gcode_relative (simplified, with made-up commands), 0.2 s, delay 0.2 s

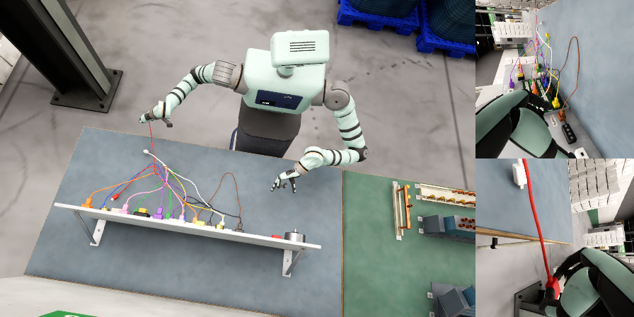R 150 -627 47, -44 -24 -87, 49 -87 0, 6, tips 15 27 91, 15 53 91, 5 38 53. L 449 91 162, 71 6 -71, -9 100 0, 61, tips 13 10 103, 13 -89 104, 5 -37 62. Base. Camera 764 -136 1290, -36 0 -93, -15 99 6

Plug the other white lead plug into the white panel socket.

T1 G91 G1 X-4.9 Y-1.6 Z-0.4 A0.0 B0.0 C0.0 S0.0
T2 G91 G1 X0.0 Y0.0 Z0.0 A0.0 B0.0 C0.0 S60.5
